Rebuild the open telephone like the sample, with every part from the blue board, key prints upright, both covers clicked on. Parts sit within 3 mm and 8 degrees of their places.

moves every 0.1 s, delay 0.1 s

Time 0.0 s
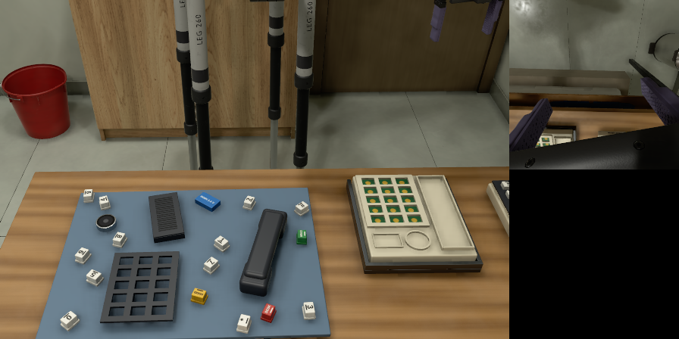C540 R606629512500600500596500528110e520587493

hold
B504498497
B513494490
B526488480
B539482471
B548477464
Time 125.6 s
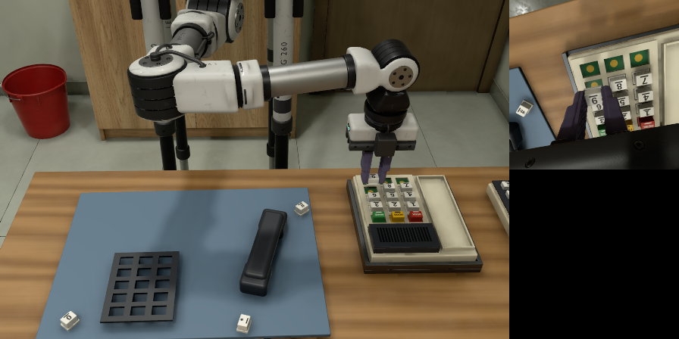C540 R554665440499600500600501502019e464612435

R500510500
R500508500
R500506500
hold
hold
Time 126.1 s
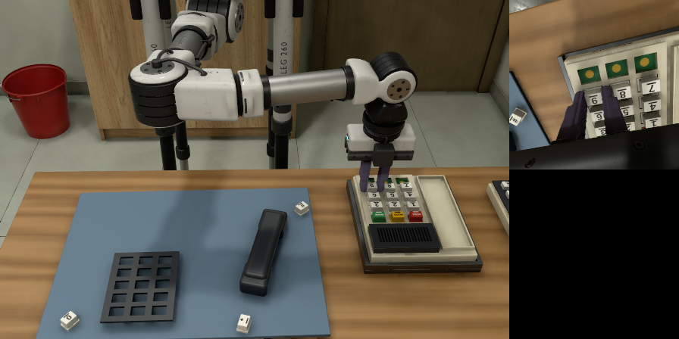C540 R554670440499600500600501502019e464614435

R500501500500500500510
R500501500500500500503
hold
hold
hold
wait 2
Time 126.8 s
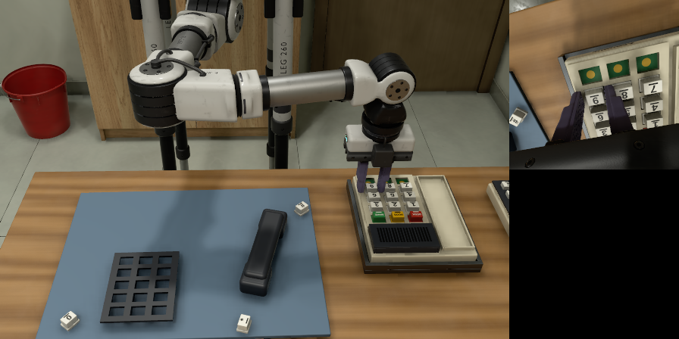C540 R553670440499600500600501502022e464615435

hold
hold
R500485499
R497472496500502500500
R482474479500513500500
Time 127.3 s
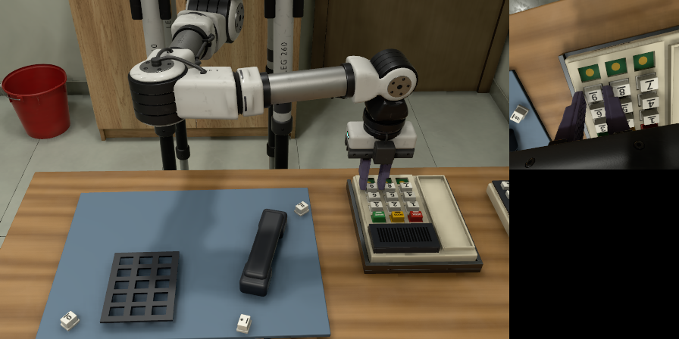C540 R554666440499600500600501502022e464614435

R466486461500524500500
R458495451500532500500
R457499450500535500500
R457501450500537500500
R456502450500538500500
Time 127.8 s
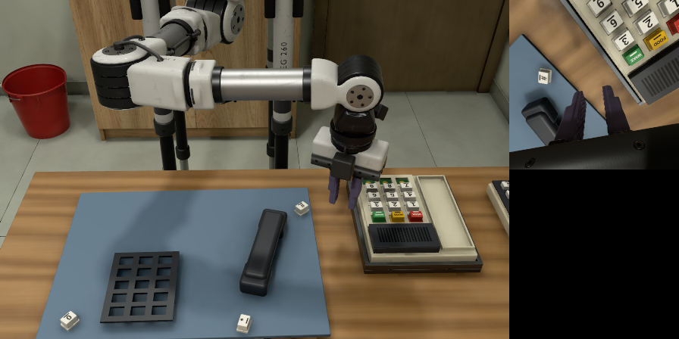C540 R535661419500600500589500454022e450609439

R456503451499540500500
R457504451499540501500
R457505450500540501500
R457506450500539500500
R457509451499538500500
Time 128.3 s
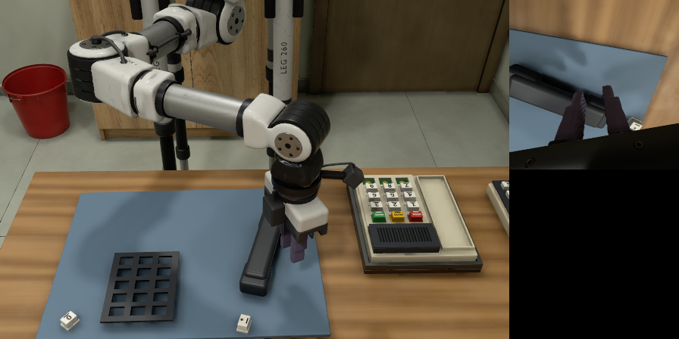C540 R512663393500600501535501406022e439609443

R459511453499536500500
R467513461499533500500
R477514472500529501500
R489509486500518501500
R497503495
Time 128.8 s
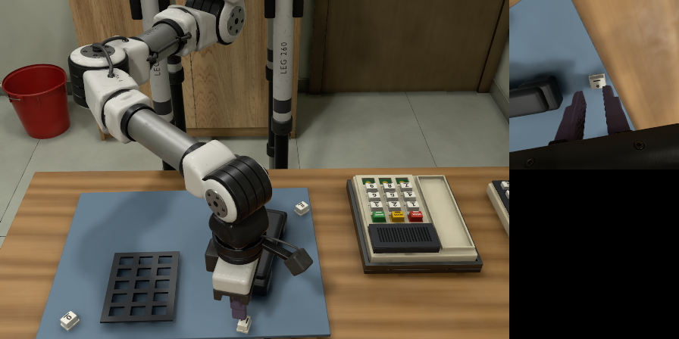C540 R495669373500600501476501403022e439612443

hold
R500500500
R501501500499500500510
R503506499
R505512499
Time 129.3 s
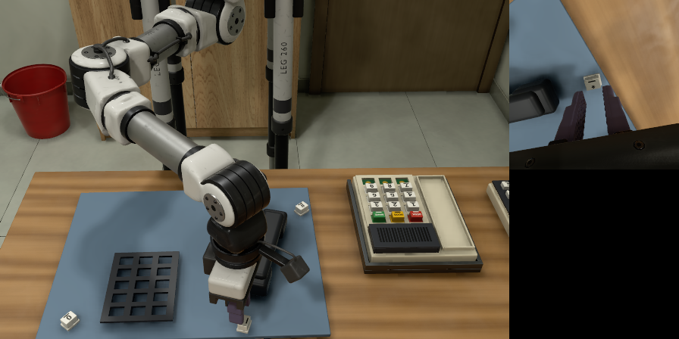C540 R495669372500600500474500403022e439612443

R504517499
R502517500
R500511500
R500504500
hold
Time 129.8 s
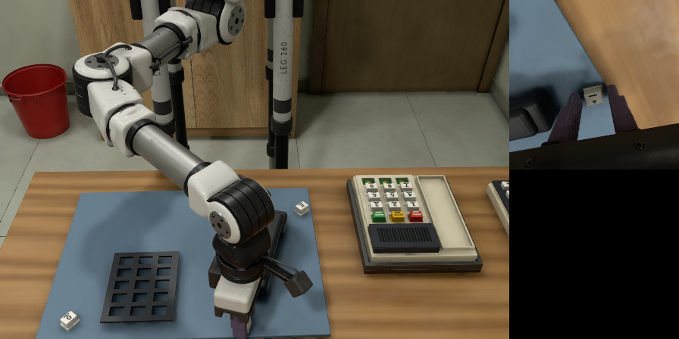C540 R496676372500600500474500403032e440616442

hold
R500500500500500500483
hold
hold
hold
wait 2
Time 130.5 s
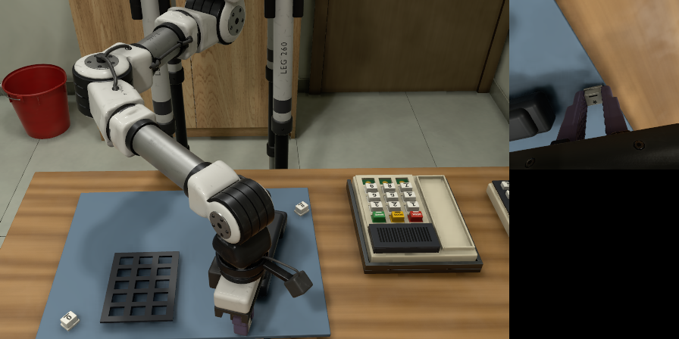C540 R496676372500600500474500403019e440616442

R501492501500500500496
R502478502e501492500
R511470511500494500500e500489501
R527472528500484500500
R540478541500475500500
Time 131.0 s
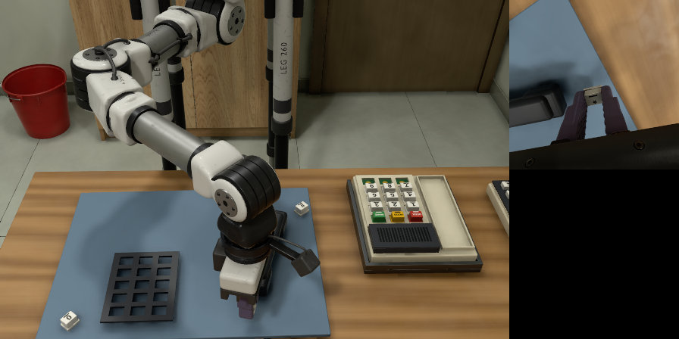C540 R499667375500600500480500402019e440613443

R545484546501471500500
R547489547501469500500
R548492548501467500500
R547494548501466500500
R547496548501465500500
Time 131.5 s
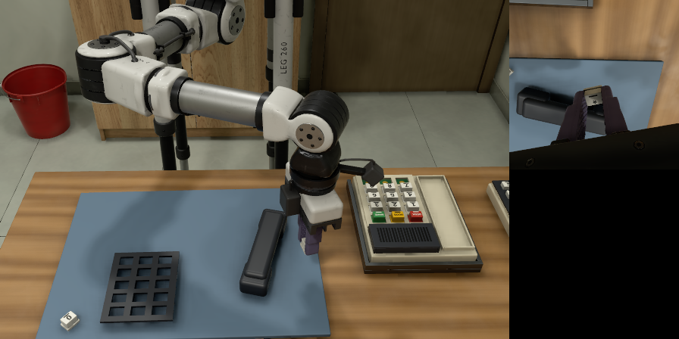C540 R523660400499600500535500406019e443608442

R547497548501465500500
R547498548500465500500
R547499548500465499500
R547501548501466499500
R547503547501467500500
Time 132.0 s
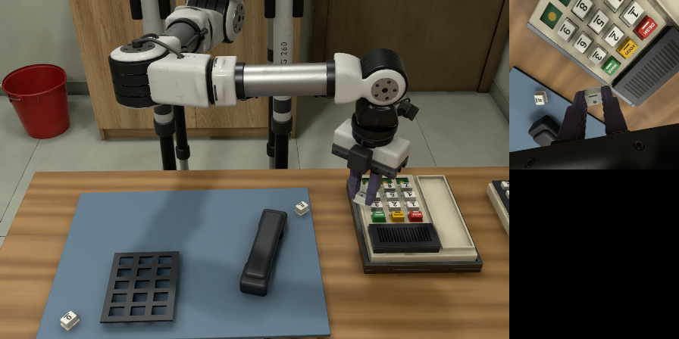C540 R548659425500600499584500446019e457608437

R547505547500468500500
R541508542500470500500
R531512533500473500500
R519511520501480499500
R509506509501490499500
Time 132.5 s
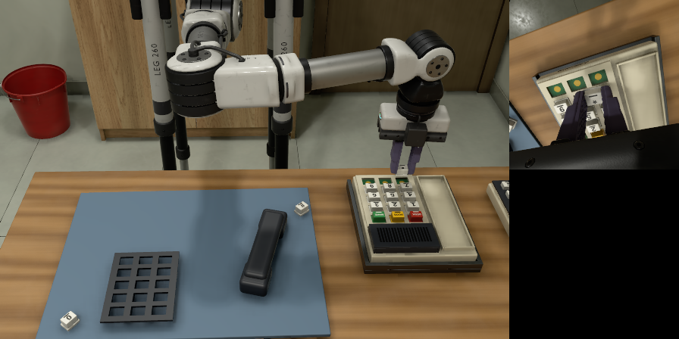C540 R568663446499600499600501497019e479609434

hold
hold
hold
R499506499
R499511499
R500512499
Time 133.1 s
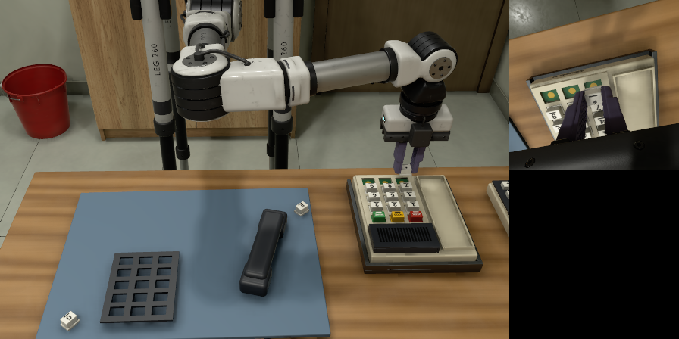C540 R570665447500600500600500502019e481611434

R500509500
R500508500
R500506500
R500504500
R500501500
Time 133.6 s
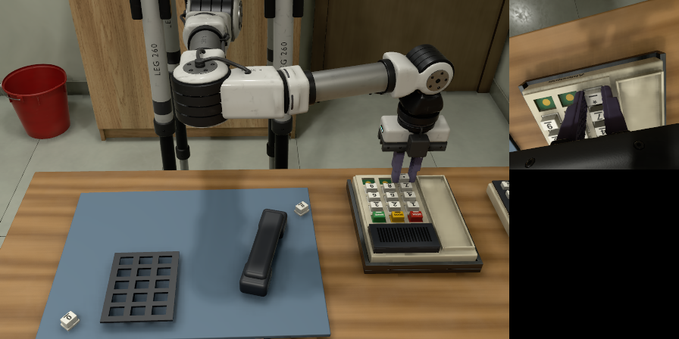C540 R570670447500600500600500502019e481614433

hold
hold
R500501500500500500510
R500501500500500500503
hold
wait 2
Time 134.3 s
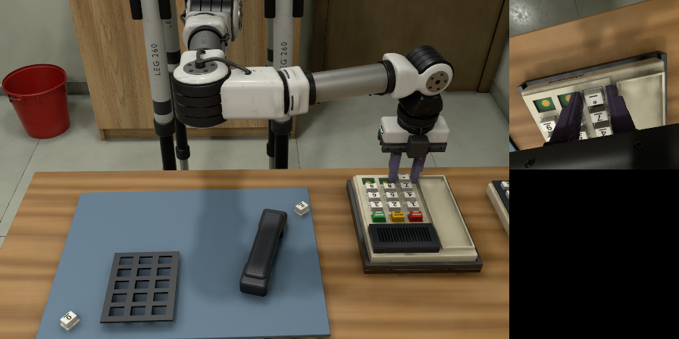C540 R570670447500600500600500502029e481614433

hold
hold
hold
hold
R500485500
R496472498500501500500
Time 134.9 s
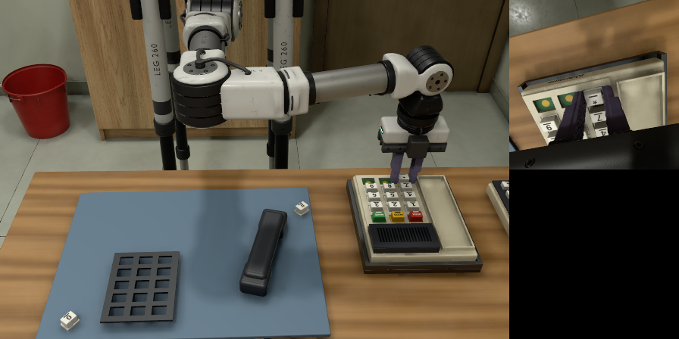C540 R570670447500600500600500502022e481614433

R476471488499508500500e476489502
R455480477500516500500
R444488470500521500500
R442493470500523500500
R442496470500524501500
